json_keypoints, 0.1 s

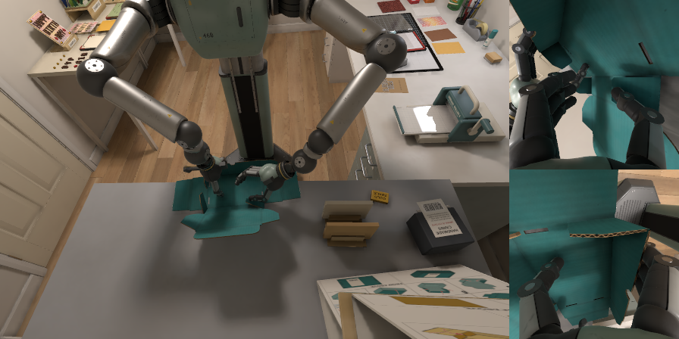R 471 -53 851, -19 7 -98, -98 -11 18, 98, tips 0 -57 145, 23 57 147, 0 58 146, -23 58 147. L 534 60 888, 8 -82 -57, 65 48 -59, 54, tips 0 36 144, 23 -35 146, 0 -35 147, -23 -36 146. Base. Camera 981 195 1666, -56 -12 -82, -5 99 -11
{"right": {"points": [494.2, -60.5, 968.8, 529.0, -46.2, 840.5, 413.8, -58.8, 862.0], "thumb": [0.0, -57.4, 145.3], "index": [23.0, 57.2, 146.5], "middle": [0.0, 58.2, 146.4], "ring": [-23.0, 58.2, 146.5]}, "left": {"points": [524.7, 158.6, 956.1, 558.3, 77.8, 866.1, 510.5, 42.8, 909.7], "thumb": [0.0, 36.1, 144.3], "index": [23.0, -35.4, 146.3], "middle": [0.0, -35.2, 146.5], "ring": [-23.0, -35.6, 146.4]}, "base": [0.0, 0.0, 0.000]}

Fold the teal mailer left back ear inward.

{"right": {"points": [498.3, -61.1, 955.6, 532.0, -46.2, 824.3, 407.1, -60.8, 854.3], "thumb": [0.0, -69.4, 144.3], "index": [23.0, 57.0, 146.4], "middle": [0.0, 57.7, 146.6], "ring": [-23.0, 57.8, 146.6]}, "left": {"points": [532.1, 154.3, 950.7, 565.9, 73.4, 861.0, 518.4, 38.5, 904.4], "thumb": [0.0, 35.7, 144.4], "index": [23.0, -35.6, 146.3], "middle": [0.0, -34.2, 145.7], "ring": [-23.0, -35.4, 146.7]}, "base": [0.1, 0.0, 0.000]}
